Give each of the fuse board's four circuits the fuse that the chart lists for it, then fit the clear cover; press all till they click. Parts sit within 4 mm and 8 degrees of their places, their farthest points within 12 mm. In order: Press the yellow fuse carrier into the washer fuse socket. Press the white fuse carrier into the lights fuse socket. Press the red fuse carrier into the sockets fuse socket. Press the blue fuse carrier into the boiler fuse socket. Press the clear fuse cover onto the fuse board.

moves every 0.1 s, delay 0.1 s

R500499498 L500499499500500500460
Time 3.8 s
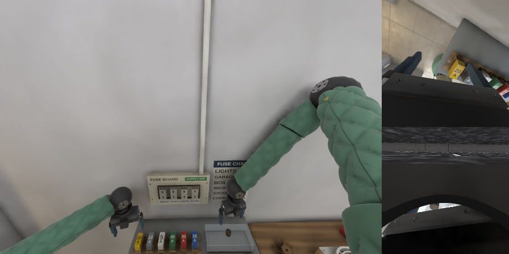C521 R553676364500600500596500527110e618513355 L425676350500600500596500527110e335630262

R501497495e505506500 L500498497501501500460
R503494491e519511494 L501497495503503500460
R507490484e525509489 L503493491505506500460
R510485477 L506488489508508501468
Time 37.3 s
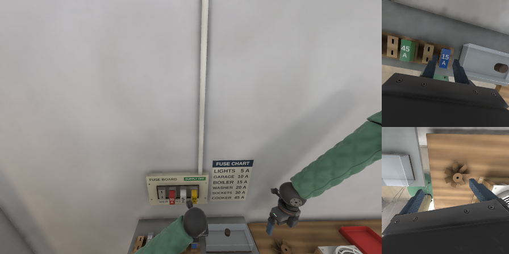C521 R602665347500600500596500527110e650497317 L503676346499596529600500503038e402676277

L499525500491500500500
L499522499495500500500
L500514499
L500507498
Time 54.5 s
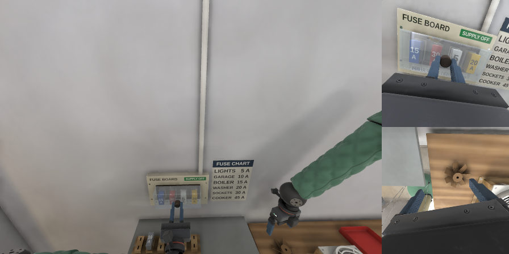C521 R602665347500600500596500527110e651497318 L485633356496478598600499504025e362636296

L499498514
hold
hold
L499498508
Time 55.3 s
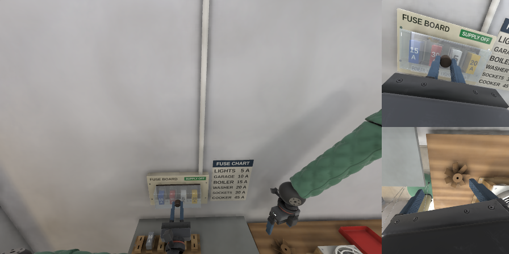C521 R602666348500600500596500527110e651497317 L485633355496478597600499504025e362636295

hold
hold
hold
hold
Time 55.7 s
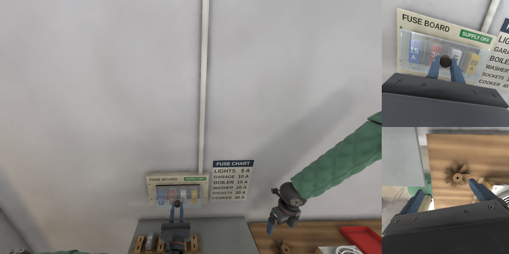C521 R602665347500600500596500527110e651497316 L485633355496478597600499504025e362636295

L499499498500499500535
hold
L499499499
L500498498e501497504
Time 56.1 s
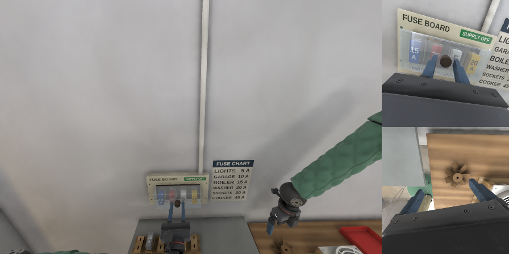C521 R602665347500600500596500527110e651497317 L485633355495478597600499504060e362636295

L500499494
L500499488
L500499481
L500498475e500505497
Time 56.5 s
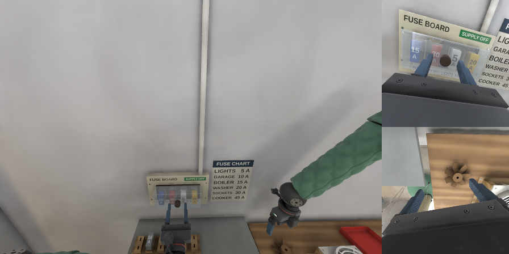C521 R602665347500600500596500527110e651497317 L485633352495478597600499505060e362637294

L500499473e500504497
L500499474500500500500e500505496
L500499480e500505496
L499499486e500504498
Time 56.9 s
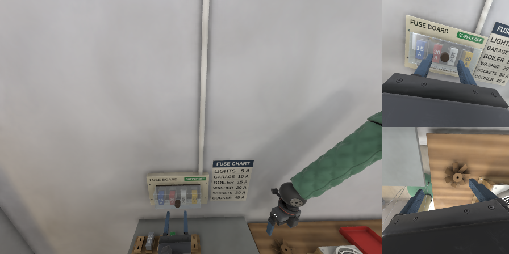C521 R602665347500600500596500527110e651497317 L485633342496478598600499504060e363640292

L499498493
hold
hold
hold
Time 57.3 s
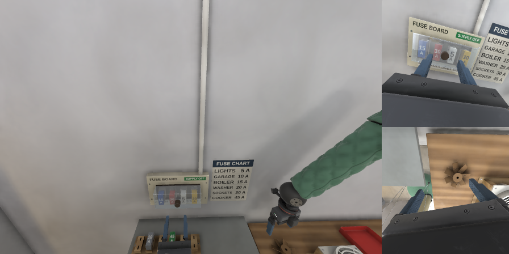C521 R602665347500600500596500527110e651497317 L485633340495478598600499505060e363640292

L500499498
hold
L499499498
hold
hold
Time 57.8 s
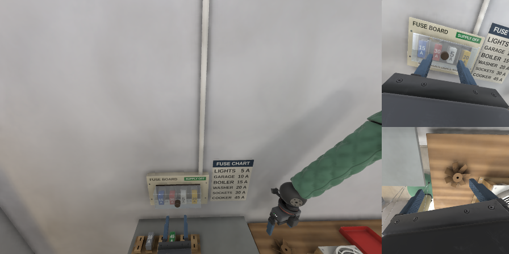C521 R602665347500600500596500527110e651497317 L485633340495478598600499505060e363640292

hold
hold
hold
hold
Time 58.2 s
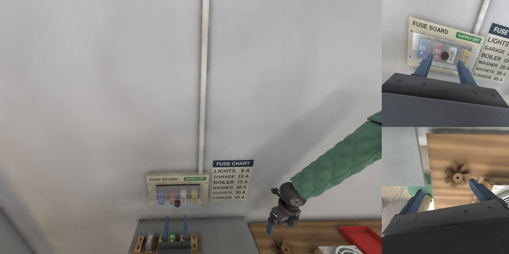C521 R602665347500600500596500527110e651497317 L485633340495478598600499505060e363640292

done
